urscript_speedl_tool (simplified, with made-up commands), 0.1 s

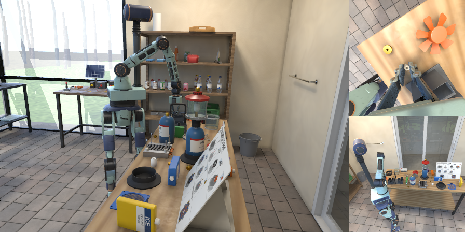R 22 548 1971, 1 100 0, 92 -1 -39, 16. Base. Camera 573, 1 26 97, 100 -3 0

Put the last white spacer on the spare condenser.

speedl(in_tool([-0.005, 0.002, -0.080, 0.00, 0.00, 0.00]), a=5)
rq_move(237)
set_base([0.000, 0.000, 0.00])
